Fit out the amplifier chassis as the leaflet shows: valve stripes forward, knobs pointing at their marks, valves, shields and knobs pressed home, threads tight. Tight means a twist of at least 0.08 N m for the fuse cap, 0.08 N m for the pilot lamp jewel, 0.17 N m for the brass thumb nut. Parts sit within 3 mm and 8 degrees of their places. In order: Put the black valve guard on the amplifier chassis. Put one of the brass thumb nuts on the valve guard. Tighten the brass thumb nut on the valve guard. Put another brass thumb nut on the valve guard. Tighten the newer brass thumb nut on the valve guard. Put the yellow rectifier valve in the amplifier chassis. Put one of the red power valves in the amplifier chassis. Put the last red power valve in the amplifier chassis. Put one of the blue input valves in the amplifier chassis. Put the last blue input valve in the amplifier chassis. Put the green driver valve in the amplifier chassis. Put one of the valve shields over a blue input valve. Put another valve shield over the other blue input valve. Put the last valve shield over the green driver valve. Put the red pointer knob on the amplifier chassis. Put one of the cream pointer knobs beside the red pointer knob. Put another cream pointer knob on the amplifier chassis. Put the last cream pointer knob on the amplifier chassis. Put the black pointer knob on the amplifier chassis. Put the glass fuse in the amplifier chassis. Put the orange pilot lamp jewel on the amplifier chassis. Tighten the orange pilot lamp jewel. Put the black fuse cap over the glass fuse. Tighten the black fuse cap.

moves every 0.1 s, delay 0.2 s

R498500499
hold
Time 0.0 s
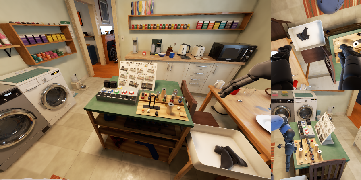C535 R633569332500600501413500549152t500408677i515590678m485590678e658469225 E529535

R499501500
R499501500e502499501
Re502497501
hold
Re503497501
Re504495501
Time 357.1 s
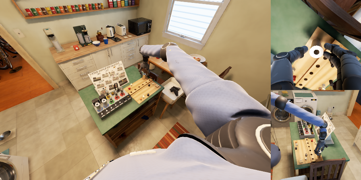C549 R532696490501600500596499471050t500463676i515536678m485535678e559569386 E483549

hold
hold
R505504491
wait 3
Rt500504500i500495500m500496500
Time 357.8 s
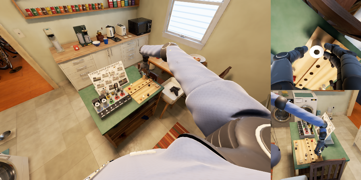C549 R531696490501600500596499471050t500463676i515536678m485535678e560569386 E483549

hold
Rt500504500i500495500m500496500
Rt500504500i500495500m500496500
Rt500504500i500495500m500496500
Rt500504500i500495500m500496500
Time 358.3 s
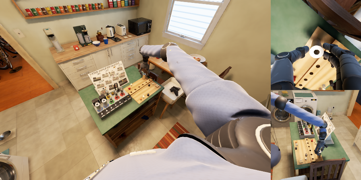C549 R531696490501600500596499471042t500467676i515530678m485531678e560569386 E483549

Rt500504500i500495500m500496500
Rt500499500i500501500m500496500
Rt500505498i500495498m500497499
Rt500518494i500486495m500488496
Rt500524492i500482494m500485495
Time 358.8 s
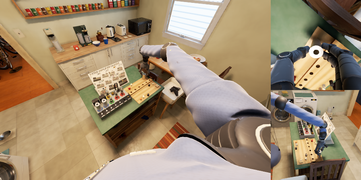C549 R531696490501600500596499471035t500469677i515527679m485527678e560569386 E483549

Rt500522492m500485495
R505500492m500484495
R505493492i500482494
R505480493
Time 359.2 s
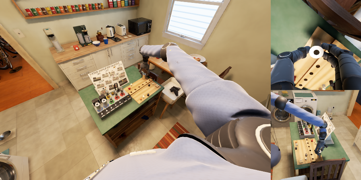C549 R531696490501600500596499471032t500472676i515526678m485526677e560569386 E483549

R505466493
R500455489t500522492i500481494m500483495
R491450480500500500500
R479455470t500525490i500478493m500480493
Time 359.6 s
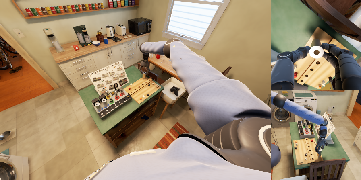C549 R531687489501600500596499471032t500472676i515526678m485526677e565561386 E483549

R470467460499501500500t500528488i500476492m500478492
R462479454t500530487i500475491m500477491
R459485451m500477492
R458486451
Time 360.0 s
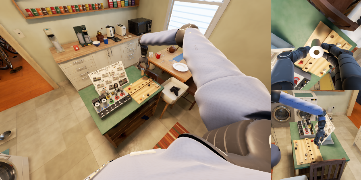C549 R522668479501600502595500470031t500472676i515526678m485526677e578544385 E483549

R459486451
R459485450
R459485450499501500500
R458485451
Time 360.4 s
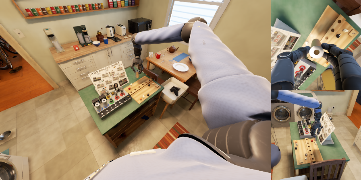C549 R505661459501600502595500470031t500473676i515526678m485526677e583538384 E483549

R458486451498501501500e465492504
R458486451e460484503
R459485451e459487503
R458484451499500500500e460493503
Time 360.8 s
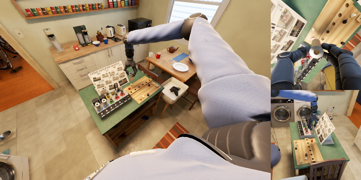C549 R487654438501600502595500468031t500473676i515526678m485526677e580533384 E483549

R458484451e458497503
R458485451e453485500
R459485451499501500500e449481498
R459483451e450486498
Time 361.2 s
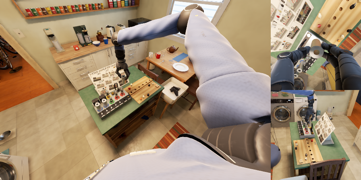C549 R469648419500600501595500468031t500473676i515526678m485526677e571527384 E483549

R459485451e451494498
R461493453
R463507455t500527489i500477492m500479493
R472523465t500522492i500481494m500483494
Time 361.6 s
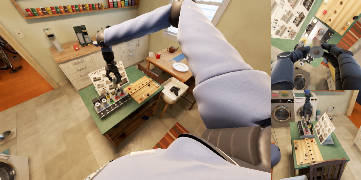C549 R451641398501600501594500467031t500473676i515526678m485526677e556518383 E483549

R484536480t500520493i500482494m500484495
R495540492499501501500t500522492i500481494m500483494
R501536498
R503526499t500525490i500479492m500481493
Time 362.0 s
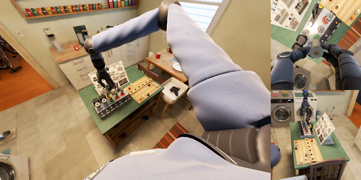C549 R439649384501600501594499467031t500472676i515526678m485526677e544524384 E483549

R502516498t500528488i500476491m500478492
R501508498t500523491i500480493m500482494
R501503499t500520493i500482494m500484495
hold
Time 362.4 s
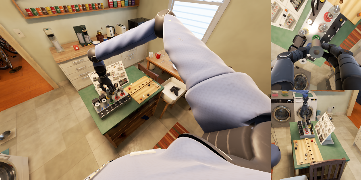C549 R439660383500600500594500466031t500472676i515526678m485526677e542532384 E483549

hold
hold
hold
R502500500
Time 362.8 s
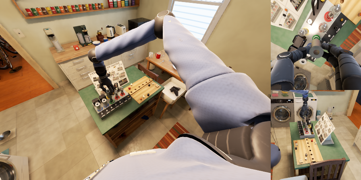C549 R439661384500600500594500466032t500472676i515526678m485526677e542533385 E483549

hold
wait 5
R502502499
R502505499e485506499
R502511498e484508499
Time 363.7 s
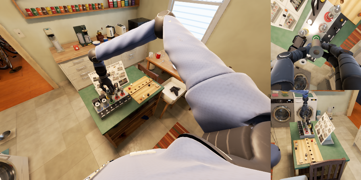C549 R439661384500600500594500466032t500472676i515526678m485526677e542533385 E483549

R502516498
R502519498
R502519499
R502519500
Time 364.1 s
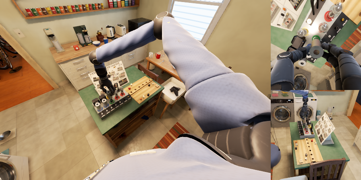C549 R439665384500600500594500466032t500472676i515526678m485526677e541534385 E483549

R502520499
R501519498
R501517498
R501512499
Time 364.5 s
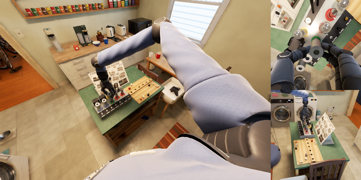C549 R439673384500600500594500466032t500472676i515526678m485526677e540540385 E483549

R502508499
R502504500
hold
hold
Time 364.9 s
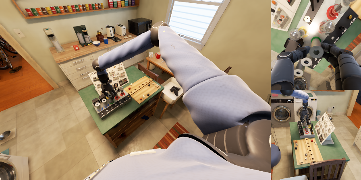C549 R439679384500600500594500466032t500472676i515526678m485526677e539544385 E483549

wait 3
R502502499
R502504499
R501505499
R501505499
